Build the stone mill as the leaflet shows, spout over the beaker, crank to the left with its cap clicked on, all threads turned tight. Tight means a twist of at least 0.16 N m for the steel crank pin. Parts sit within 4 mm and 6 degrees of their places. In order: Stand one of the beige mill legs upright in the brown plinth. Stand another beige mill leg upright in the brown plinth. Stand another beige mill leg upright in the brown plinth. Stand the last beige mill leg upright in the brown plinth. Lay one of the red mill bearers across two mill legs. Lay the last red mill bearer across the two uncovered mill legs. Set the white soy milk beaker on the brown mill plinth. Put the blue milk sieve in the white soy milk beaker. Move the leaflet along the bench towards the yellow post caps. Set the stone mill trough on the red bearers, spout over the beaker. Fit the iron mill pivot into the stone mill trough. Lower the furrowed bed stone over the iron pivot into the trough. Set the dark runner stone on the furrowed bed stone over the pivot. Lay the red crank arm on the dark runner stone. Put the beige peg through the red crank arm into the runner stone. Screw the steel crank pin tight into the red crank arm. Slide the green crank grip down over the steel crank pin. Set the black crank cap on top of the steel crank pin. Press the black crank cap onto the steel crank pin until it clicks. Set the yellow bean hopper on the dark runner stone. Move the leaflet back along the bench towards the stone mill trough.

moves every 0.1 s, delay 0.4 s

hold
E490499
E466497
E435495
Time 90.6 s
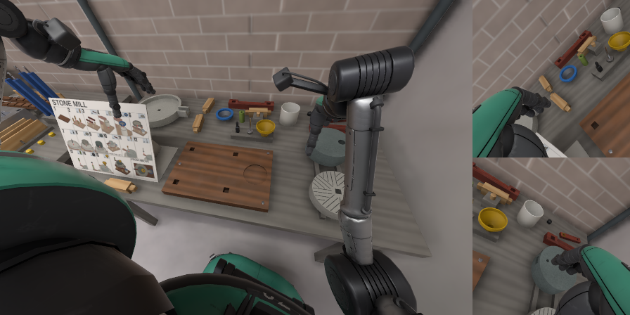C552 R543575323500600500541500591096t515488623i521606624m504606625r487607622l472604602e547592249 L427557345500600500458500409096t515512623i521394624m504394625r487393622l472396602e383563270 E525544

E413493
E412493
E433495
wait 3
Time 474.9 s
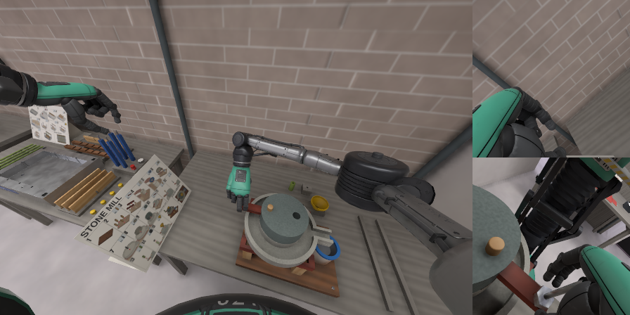C543 R505628328501600499488499401037t515521625i524573626m506573626r490541566l478539560e561562300 L416555341511597523459526413013t515473624i515432625m507457574r490460566l478461559e378568249 E500542

R500500501500503500500t500505499m500501499
R500500501500515500500i499495499m500496499
R501501500500529500500t501510497i499490498m500491498r500500498l500500498e524503496
R501500500500538500500t502516495i499487496m499487496r500500497l501500497
R502500500500541500500t503517495
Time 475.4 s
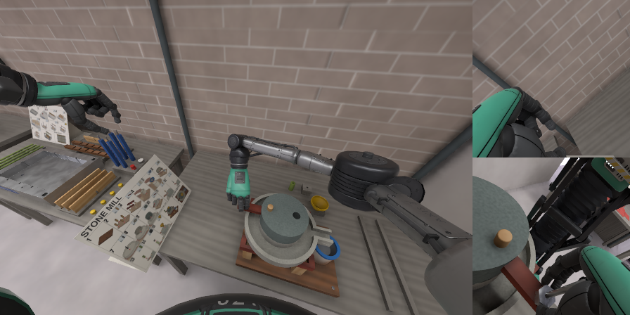C543 R505629329501600499502499400024t515527625i524566626m506566626r490541566l478539560e559562301 L416555341511597523459526413013t515473624i515432625m507457574r490460566l478461559e379568249 E500542

R502500500500542500500t504518494i498488496r500500497l501501497
R502500500500543500500i498489497r500500497e541504485
R501500500500545500500l501500498
R501500500500547500500t505517495r500500497l500500498
R501499499500548500500
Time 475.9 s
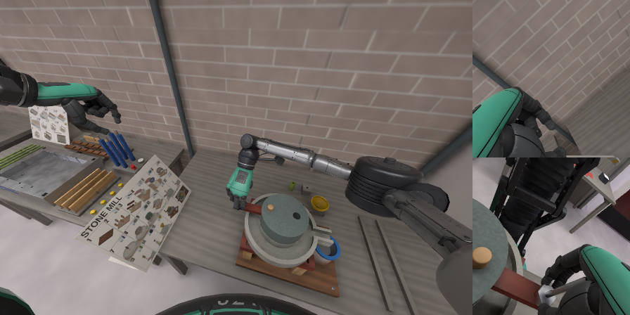C543 R505630328501600499456499410019t513529624i524564625m506563625r490541563l479539557e570564298 L416556341511597523459526413013t515473624i515432625m507457574r490460566l478461559e379568249 E500542

R501499499501549500500r500501497l500500498
R501500499501550500500
R501500498501550501500i498488496r500501498l500501498e524502479
R501500498500550501500e516516476
R500500498500550500500
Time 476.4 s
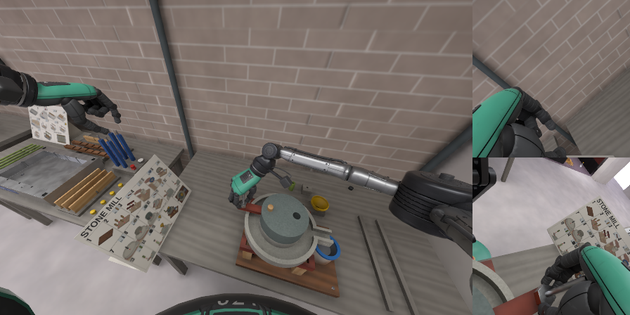C543 R505630328501600499409501460019t514530624i524564626m505563625r490540560l479540554e590566289 L416556341511597523459526413013t515473624i515432625m507457574r490460566l478461559e379568248 E500542

R500500499500549500500m501493497r499501499l500501499
R500500499501548500500
R500500499501546500500
R500499499501545500500
R500499499501543500500
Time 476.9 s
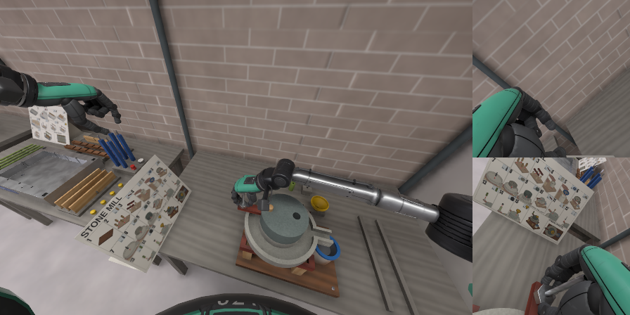C543 R505630328501600498414502551018t514530624i525564626m505562625r490541557l478541552e600570278 L416556341511597523459526413013t515473624i515432625m507457574r490460566l478461559e379568248 E500542

R499499499501542500500
R499499500500541500500
R499500500500538499500
R500500500500525499500
R500499499
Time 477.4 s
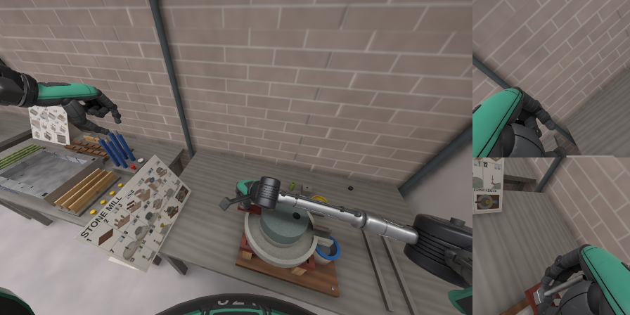C543 R505630328500600499468501595019t514530624i525564626m506563625r490542556l478541551e593581275 L416556341511597523459526413013t515473624i515432625m507457574r490460566l478461559e379568248 E500542

R500499499
Rt504512497i497491497m500495499r500501499
hold
Rt502506499i499495499m500498500
Rt499501500i501500500m500500499r500499500
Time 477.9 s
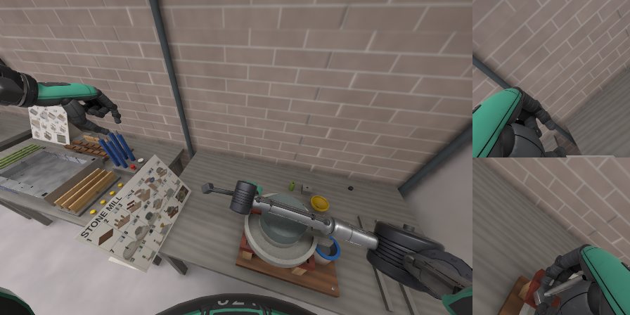C543 R505630328500600500525500597019t514530624i525564626m506563625r490542556l478541551e580589276 L416556341511597523459526413013t515473624i515432625m507457574r490460566l478461559e379568248 E500542

Rt499500500i501501500m500501500
Rt499499500i500501500m500502500
Rt500498500i500502500m500503500
Ri500503500m500503500
Rt500492500i500509500m500510500r500499504l501498502
Rt500492500i499508500m500510500l501498505
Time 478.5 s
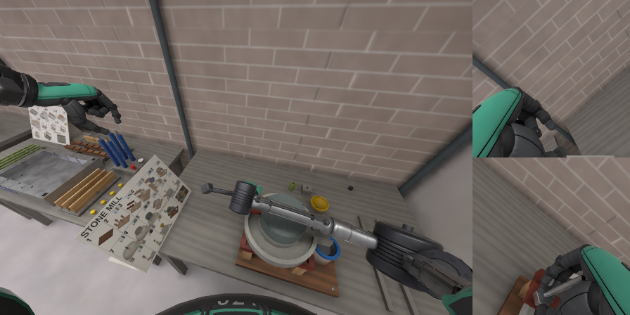C543 R505629327501600500525500597022t515528624i525566626m506563625r490542556l478542551e580589276 L416556341511597523459526413013t515473624i515432625m507457574r490460566l478461559e379568248 E500542

Rr500499508l500499504
Rm500503500l500499503
Rl500501503
Rr500500502
R500499500r500500502l500500503
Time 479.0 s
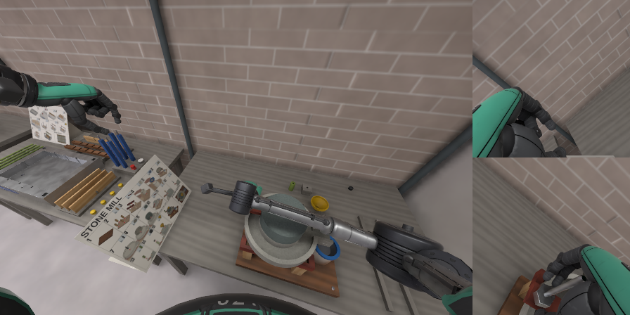C543 R505629327500600500525500597039t515520624i524574626m506574625r490541559l479540554e580589276 L416556341511597523459526413013t515473624i515432625m507457574r490460566l478461559e379568248 E500542

R500498500
R500496500e501497504
R500495500l501500501
R500495500500492500500l501500501
R500496500500477500500
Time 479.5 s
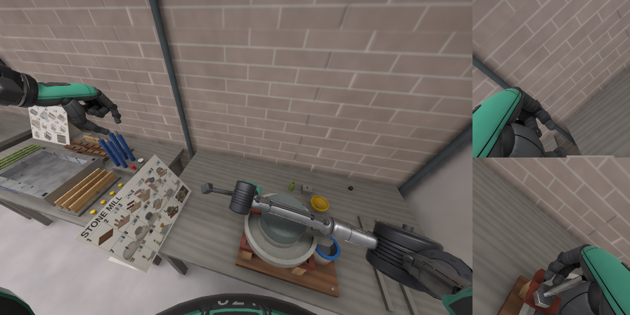C543 R505629327500600500525500597042t514519624i524575626m506575625r490540565l478540558e580589276 L416556341511597523459526413013t515473624i515432625m507457574r490460566l478461559e379568248 E500542

R501498501500463500500
R502499501500457500500
R501500501500453500500e535473497
R500500501499451500500
R500499501499449500500
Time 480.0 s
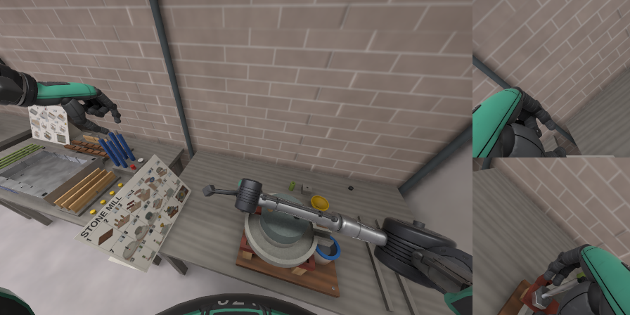C543 R505627327501600500505500600042t515518624i524575626m506575625r490540566l479539560e584587277 L416556341511597523459526413013t515473624i515432625m507457574r490460566l478461559e379568248 E500542

R500499501499449501500e516470508
R500499501500449501500
R501499502500451501500
R500499502499452501500
R499499502499450501500
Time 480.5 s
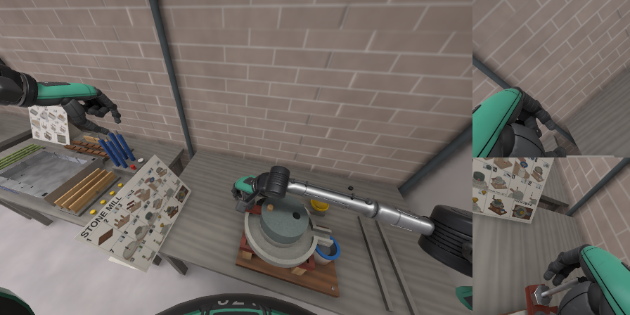C543 R505628328502600499436502577042t515518624i524575626m506575625r490540566l479539560e598574276 L416556341511597523459526413013t515473624i515432625m507457574r490460566l478461559e379568249 E500542

R499498501499447501500
R498499500499446501500
R498499500499447501500
R499499500499449501500e457495524
R500499500500451500500
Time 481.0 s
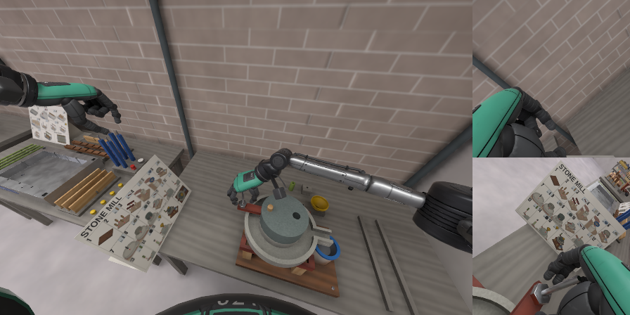C543 R505628328502600500400502492042t515518624i524575626m506575625r490540566l479539560e596567284 L416556341511597523459526413013t515473624i515432625m507457574r490460566l478461559e379568249 E500542

R500499500500454500500e459488519
R499500499500457499500
R500499500500469499500
R500499500500484499500
hold
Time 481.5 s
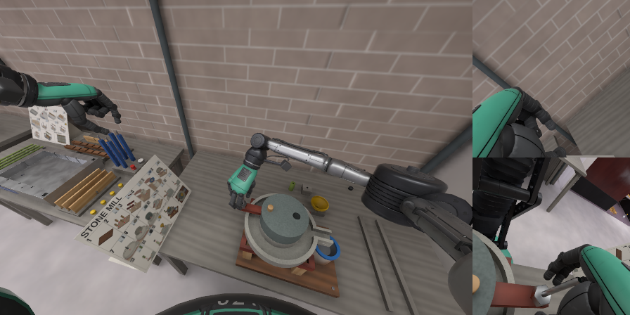C543 R505627328500600499437499423042t515518624i524575626m506575625r490540566l479539560e577566295 L416556341511597523459526413013t515473624i515432625m507457574r490460566l478461559e379568248 E500542

hold
hold
hold
R500504499500492500500t500504500i500495500m500497500
R500507498501485500500t500505500i500493500m500495500
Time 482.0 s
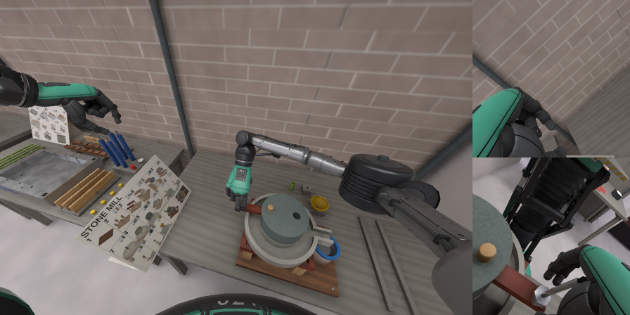C543 R505627329501600499476499403042t515518624i524575626m506575625r490540566l479539560e565563299 L416556341511597523459526413013t515473624i515432625m507457574r490460566l478461559e379568248 E500542

R499508498500485500500t500505500m500495500
R500506499500490500500t500505500i500493500m500495500
R500503500500495500500t500504500i500493500m500495500
Rt500504500i500493500m500495500
Rt500505500i500499499m500495500
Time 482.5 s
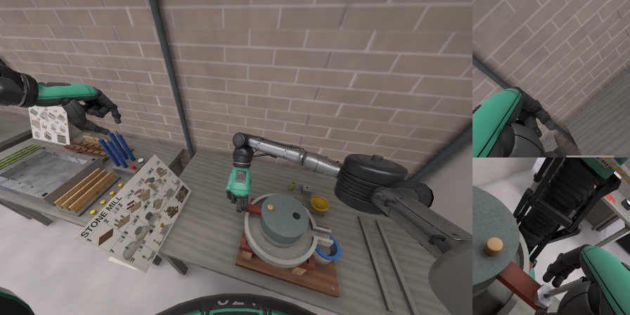C543 R505629328501600499489499401034t515522624i524570626m506572625r490540566l479539560e563563299 L416556341511597523459526413013t515473624i515432625m507457574r490460566l478461559e379568248 E500542

Rt500505500m500495500
Rt501500500m500498500
Rt501509497i499490498m500496498r500500499l500500499
Rt502518494i498486497m499492496r500500497l500500497
Rt502519494m499491496
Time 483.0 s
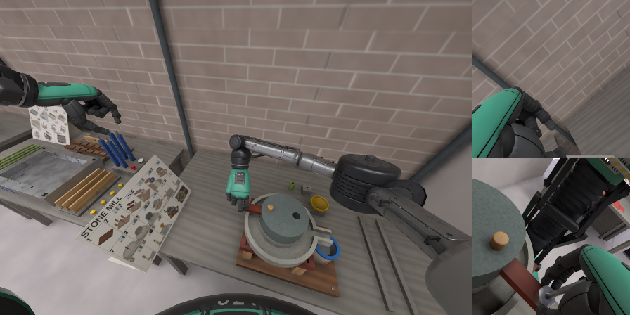C543 R505630328501600499495499400024t515527625i524565626m506565626r490540566l479539560e560564300 L416556341511597523459526413013t515473624i515432625m507457574r490460566l478461559e379568249 E500542

Rr500500497
R500499500500505500500r500500497l501501498e504497501
R500499500500513500500t502519494i498487496l501501498
R500499501500520500500t502520494r500500497l501501498
R500500501500523500500m500491497r500500497l500500498
R500499500500523500500t504517495i497489497m500493497l500500498
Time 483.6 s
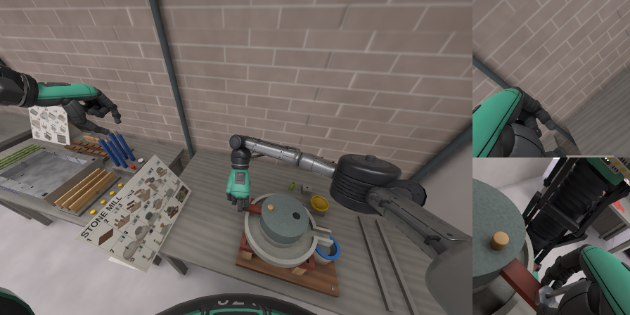C543 R505630328501600499495499400021t515528624i524564626m506564625r490540563l479539557e560564300 L416556341511597523459526413013t515473624i515432625m507457574r490460566l478461559e379568249 E500542

R500499500500523500500r500501497l500500498
R500499500501524500500t505517495l500501498
R501500500501524500500e525501492
R501499500501524501500
R501499500500524501500t505518494i498488496r499501499l500501499
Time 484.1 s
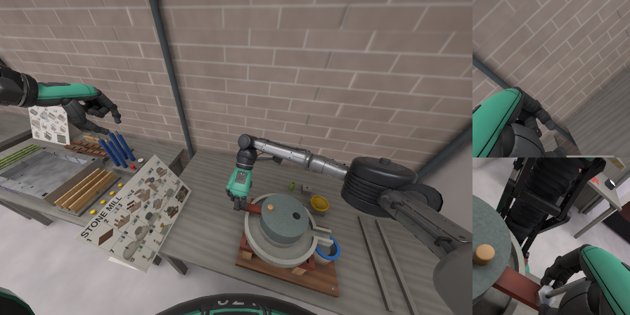C543 R505630328502600499468499405019t513529624i525563626m506563625r490540559l479540554e568565298 L416556341511597523459526413013t515473624i515432625m507457574r490460566l478461559e379568248 E500542

R501500500500525500500t505521493i498486495m500491496
R501500500500525500500t505518494i498487496m500493497
R501500500500526500500r500501499
R501499500500526500500t505521494i497486496m500492497e522498489
R501499500501526500500t506523492i497485495m500491496
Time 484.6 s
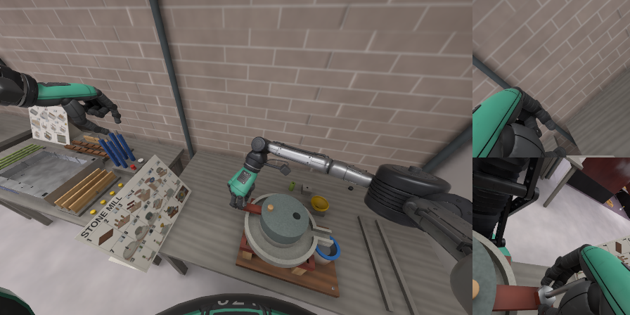C543 R505630328501600499429500429020t513529624i524564626m505563625r490541557l478542552e579566294 L416556341511597523459526413013t515473624i515432625m507457574r490460566l478461559e379568248 E500542

R501499500501527500500t506524492m500490496
R500500499501527500500t506521493i497486495m500492497r500501500
R500500499500527500500t505518495i498487496m500493498
R500500499500527500500
R501499500500527500500
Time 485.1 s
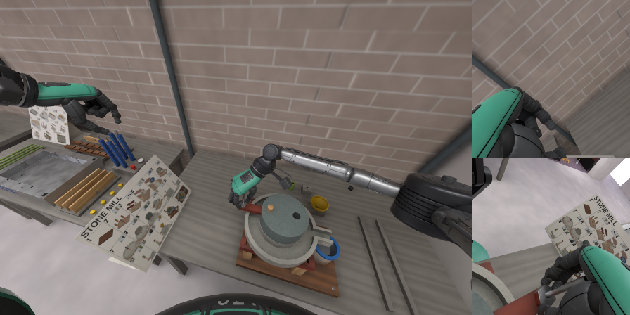C543 R505630328501600499406501467019t513529624i524564626m505563625r490543556l478542551e590566288 L416556341511597523459526413013t515473624i515432625m507457574r490460566l478461559e379568248 E500542

R501499500500527500500t506521493i497486495m500492496
R501500499500528500500t505517495i497488496m501494498
R500500499500528500500t505518494i497487495m501494497
R500500499500527500500e504503495
R500499499500527500500t505517495i497487496
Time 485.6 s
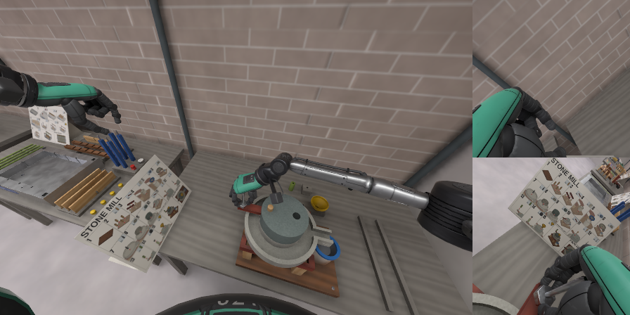C543 R505630328501600499400501509019t513529624i525563626m505563625r490543556l478542551e598565283 L416556341511597523459526413013t515473624i515432625m507457574r490460566l478461559e379568248 E500542

R500499500500527500500
R500499500500527500500
R500499500500526500500i498487496
R500499499500526500500t504520493i498486495
R500499499500526500500t504522493i498485495m499492497
